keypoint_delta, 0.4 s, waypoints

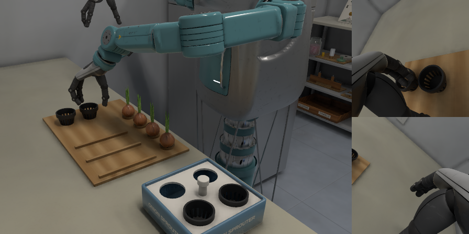R -260 230 1226, 0 100 0, -91 0 -42, 96, tips 15 -12 123, 21 106 124, 4 106 125. L -253 411 935, 0 100 0, 97 0 -25, 65, tips 15 -6 124, 22 -87 126, 4 -87 125. Base. Camera 1345, 0 44 90, 100 -1 0

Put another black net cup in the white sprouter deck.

R500500500500500500500500500 L473515540504500499495500500t500500500i500500500m500500500 B500500500
